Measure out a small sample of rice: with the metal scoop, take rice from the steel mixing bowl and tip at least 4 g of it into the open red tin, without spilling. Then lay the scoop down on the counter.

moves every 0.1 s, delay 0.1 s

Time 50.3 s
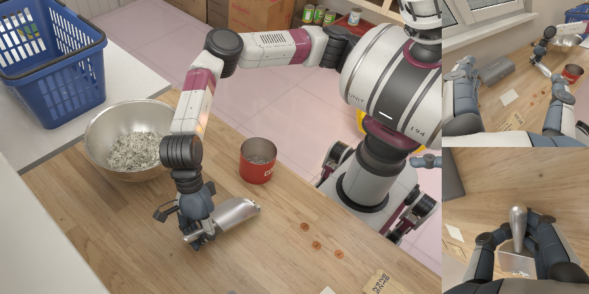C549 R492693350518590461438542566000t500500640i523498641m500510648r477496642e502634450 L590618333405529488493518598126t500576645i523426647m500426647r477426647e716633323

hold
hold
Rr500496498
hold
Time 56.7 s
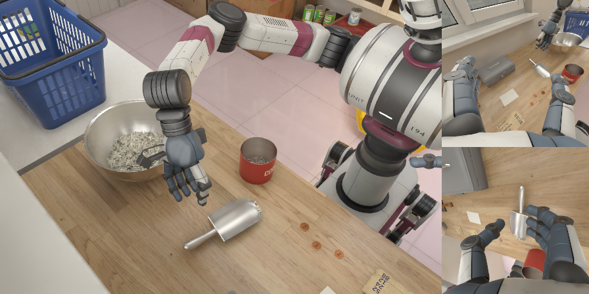C549 R488661361518590461438542566037t500472645i523526647m500527646r477527647e503620458 L590618333405529488493518598126t500576645i523426647m500426647r477426647e716633323

hold
hold
hold
hold
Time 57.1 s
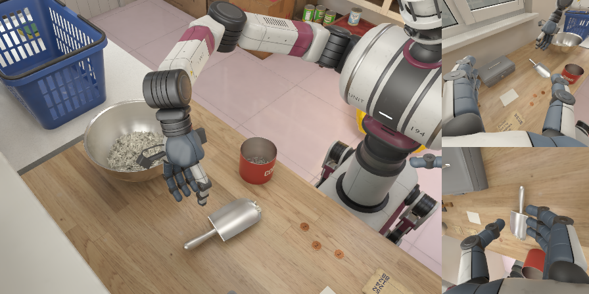C549 R488661361518590461438542566037t500472645i523526647m500527646r477527647e503620458 L590618333405529488493518598126t500576645i523426647m500426647r477426647e716633323

hold
hold
hold
hold
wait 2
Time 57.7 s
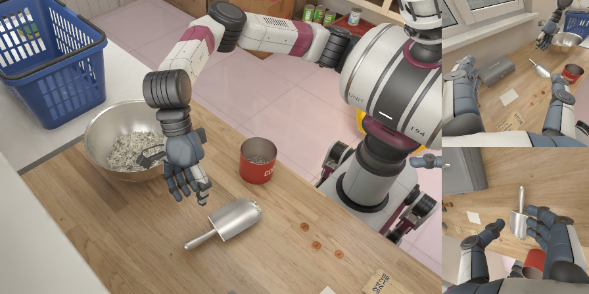C549 R488661361518590461438542566037t500472645i523526647m500527646r477527647e503620458 L590618333405529488493518598126t500576645i523426647m500426647r477426647e716633323

hold
hold
hold
hold
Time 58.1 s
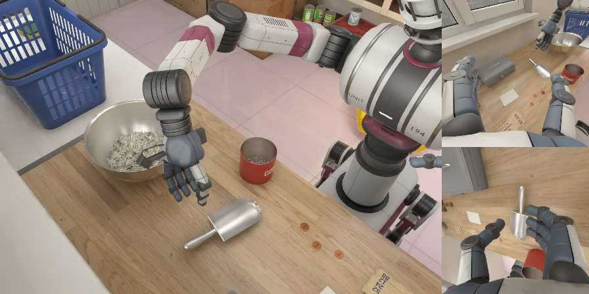C549 R488661361518590461438542566037t500472645i523526647m500527646r477527647e503620458 L590618333405529488493518598126t500576645i523426647m500426647r477426647e716633323

hold
hold
hold
hold
